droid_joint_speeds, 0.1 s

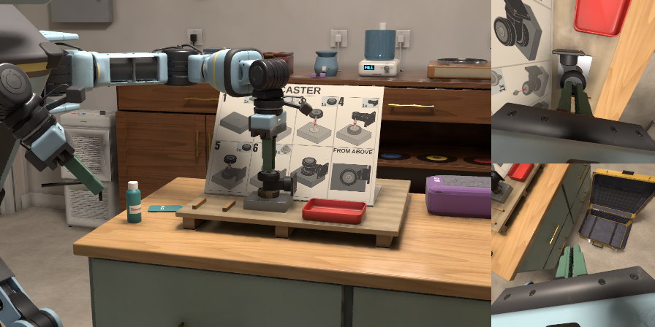R joints 150 35 -115 122 -108 40 48, 515 -38 872, 41 49 -77, 76 -65 0, 4. L joints 121 71 -86 88 89 -90 28, 525 496 803, 0 0 -100, 19 -98 0, 8. Torso joints 281. Base. Camera 1309 -791 1154, -54 81 -23, 84 55 -1

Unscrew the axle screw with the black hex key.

[-0.03, 0.00, -0.01, 0.01, -0.05, -0.01, 0.03, 1.00, -0.15, 0.02, 0.16, 0.03, -0.05, -0.01, 2.27, 1.00, 0.013, 0.000, 0.000, 0.00]
